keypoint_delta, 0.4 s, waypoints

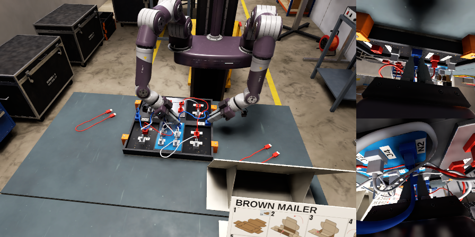R -7 742 766, 65 76 -6, 9 0 100, 14. L 162 750 789, -71 70 8, -12 0 -99, 14. Base. Camera 837, 0 69 72, 100 0 0

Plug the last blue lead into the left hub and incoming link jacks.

R502505500499501513496501487 L499508501503501512500501485 B500500500
